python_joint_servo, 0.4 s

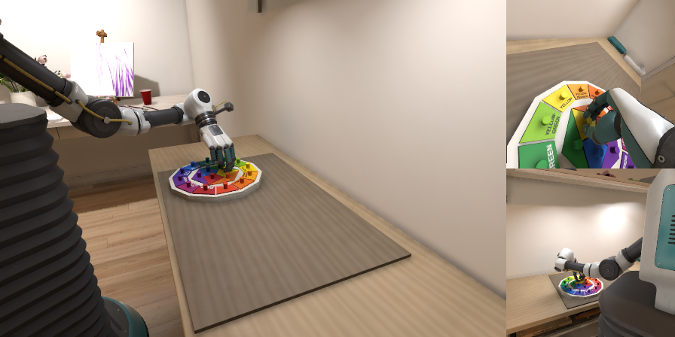R joints 39 -4 49 -41 -97 106, 540 -301 48, 0 -4 -100, -24 -97 4, 11, tips 15 33 124, 24 58 125, 6 60 125, -10 40 64, -21 39 57. Torso joints 357. Base. Camera -52 -928 407, 70 60 -39, 64 -76 -3
arm.servo_j([0.684, -0.078, 0.847, -0.722, -1.687, 1.851])
arm.gripper.move(0.011)
arm.move_thumb(0.015, 0.033, 0.124)
arm.move_index(0.024, 0.058, 0.125)
arm.move_middle(0.006, 0.060, 0.125)
arm.move_ring(-0.010, 0.040, 0.064)
arm.move_little(-0.021, 0.039, 0.057)
torso.move(0.357)
base.move(0.000, 0.000, 0.000)

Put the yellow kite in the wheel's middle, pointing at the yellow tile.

arm.servo_j([0.668, -0.081, 0.945, -0.734, -1.742, 1.786])
arm.gripper.move(0.023)
arm.move_thumb(0.015, 0.027, 0.124)
arm.move_index(0.024, 0.065, 0.125)
arm.move_middle(0.006, 0.066, 0.125)
arm.move_ring(-0.010, 0.040, 0.065)
arm.move_little(-0.021, 0.039, 0.060)
